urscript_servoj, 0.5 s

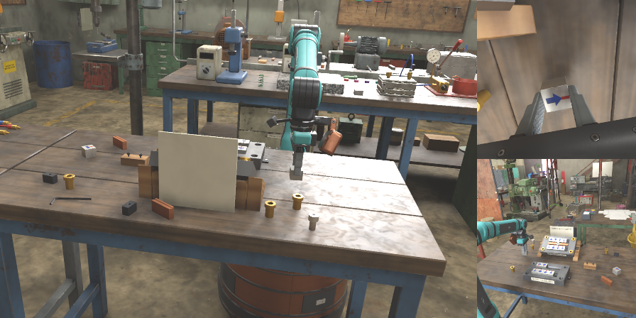R joints -13 -12 116 0 76 -95, 515 109 58, 0 0 -100, -95 -31 0, 35. Base. Camera 1651 324 524, -88 -31 -36, -35 94 5
servoj([-0.2339, -0.2072, 2.0203, 0.0026, 1.3268, -1.6509])
rq_move(173)
set_base([0.000, 0.000, 0.0000])

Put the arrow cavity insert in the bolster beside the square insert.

servoj([0.0610, -0.3026, 2.0424, -0.0018, 1.3998, -1.8886])
rq_move(197)
set_base([0.000, 0.000, 0.0001])
